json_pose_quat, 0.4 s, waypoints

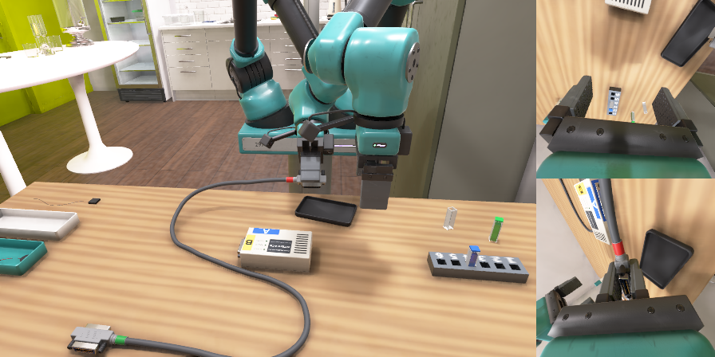R 603 32 85, 74 3 -68, -68 0 -74, 16. L 739 134 152, 0 -1 -100, -100 1 0, 94. Camera 1245 64 434, -86 -16 -48, -16 99 -5
{"right": {"position": [0.603, 0.032, 0.085], "rotation": [0.295, -0.652, 0.642, -0.275], "gripper": 0.016}, "left": {"position": [0.739, 0.134, 0.152], "rotation": [0.000, 0.703, -0.711, 0.004], "gripper": 0.094}}

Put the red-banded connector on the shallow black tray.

{"right": {"position": [0.595, 0.065, 0.066], "rotation": [0.218, -0.652, 0.688, -0.230], "gripper": 0.000}, "left": {"position": [0.738, 0.143, 0.156], "rotation": [0.000, 0.703, -0.711, 0.002]}}
